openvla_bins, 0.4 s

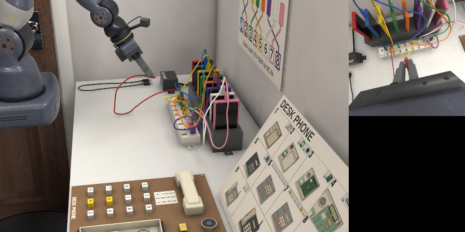R -80 -135 1524, 55 75 38, 19 33 -92, 11. Base. Camera 1535, -1 -90 -44

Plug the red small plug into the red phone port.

134 96 147 96 56 117 1 128 128 128
